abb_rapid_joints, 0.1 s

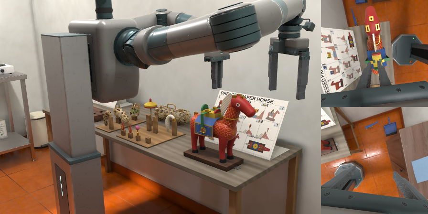R joints 34 101 -23 115 -77 96 -142, 382 -578 1173, 0 0 -100, -29 -96 0, 128. L joints 101 6 -98 92 -80 83 2, 560 -80 1089, 0 0 -100, -99 -14 0, 20. Torso joints 798. Base. Camera -555 -1248 1427, 54 80 -26, 82 -57 -4
T_ROB_R: MoveAbsJ [34.3,101.3,-23.0,115.4,-76.6,96.3,-142.3], vmax, fine, tool0;
T_ROB_R: g_MoveTo 128.0;
T_ROB_L: MoveAbsJ [100.5,6.0,-98.4,92.0,-79.8,82.6,2.4], vmax, fine, tool0;
T_ROB_L: g_MoveTo 19.8;
Set_torso [797.9];
Set_base [0.0,0.0,0.0];

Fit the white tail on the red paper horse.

T_ROB_R: MoveAbsJ [34.3,101.3,-23.0,115.3,-76.7,96.3,-142.3], vmax, fine, tool0;
T_ROB_L: MoveAbsJ [98.9,14.0,-99.6,97.9,-82.1,81.1,0.1], vmax, fine, tool0;
T_ROB_L: g_MoveTo 25.8;
Set_base [0.1,0.0,0.0];
